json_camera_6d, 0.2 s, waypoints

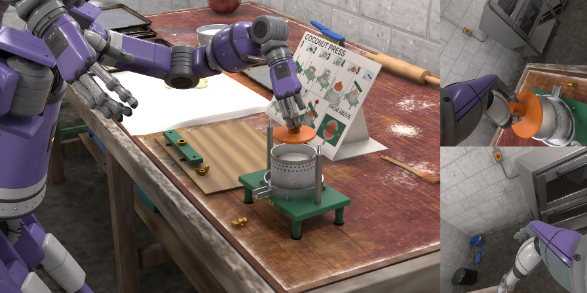R -143 -102 1132, 75 43 51, 11 68 -73, 96, tips 15 -12 123, 21 106 124, 4 106 125, -13 107 122. L 172 -61 1718, 35 86 38, 0 -40 92, 19, tips 15 -31 124, 24 -65 125, 6 -64 125, -10 -44 56. Base. Camera 1678, -3 -92 -40
{"right": {"position": [-0.143, -0.102, 1.132], "rotation": [0.657, -0.597, -0.462, 0.108, 0.680, -0.725], "gripper": 0.096, "thumb": [0.015, -0.012, 0.123], "index": [0.021, 0.106, 0.124], "middle": [0.004, 0.106, 0.125], "ring": [-0.013, 0.107, 0.122]}, "left": {"position": [0.172, -0.061, 1.718], "rotation": [-0.937, 0.319, 0.142, 0.002, -0.401, 0.916], "gripper": 0.019, "thumb": [0.015, -0.031, 0.124], "index": [0.024, -0.065, 0.125], "middle": [0.006, -0.064, 0.125], "ring": [-0.010, -0.044, 0.056]}, "base": [0.000, 0.000, 0.000]}

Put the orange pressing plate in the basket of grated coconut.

{"right": {"position": [-0.143, -0.103, 1.133], "rotation": [0.656, -0.597, -0.462, 0.108, 0.680, -0.725], "gripper": 0.096, "thumb": [0.015, -0.012, 0.123], "index": [0.021, 0.106, 0.124], "middle": [0.004, 0.106, 0.125], "ring": [-0.013, 0.107, 0.122]}, "left": {"position": [0.172, -0.039, 1.727], "rotation": [-0.936, 0.322, 0.143, 0.003, -0.399, 0.917], "gripper": 0.004, "thumb": [0.019, -0.069, 0.104], "index": [0.021, -0.045, 0.118], "middle": [0.005, -0.044, 0.116], "ring": [-0.010, -0.044, 0.056]}, "base": [0.000, 0.000, 0.000]}
